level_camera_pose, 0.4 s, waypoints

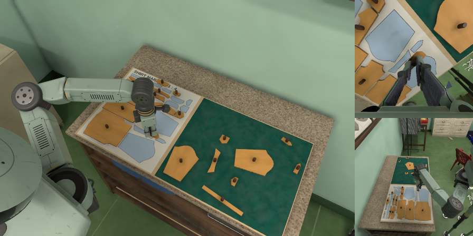R -125 954 567, 0 100 -1, 26 -1 -97, 11. Base. Camera 1042, -1 84 55, 100 2 0
R469739392500600499526499403011 B500500500

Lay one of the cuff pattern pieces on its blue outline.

R484740429500600500524500403000
